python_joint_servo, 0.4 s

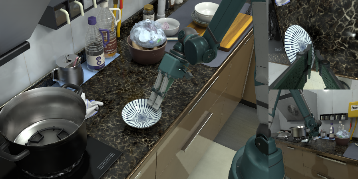R joints 77 22 155 34 100 -14, 306 -452 70, 50 30 -82, -71 -41 -58, 8. Torso joints 118. Camera 620 705 1099, -15 -77 -62, -98 20 -1
arm.servo_j([1.343, 0.392, 2.708, 0.594, 1.747, -0.243])
arm.gripper.move(0.008)
torso.move(0.118)

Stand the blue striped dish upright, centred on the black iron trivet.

arm.servo_j([1.329, 0.243, 2.543, 0.613, 1.725, -0.210])
arm.gripper.move(0.000)
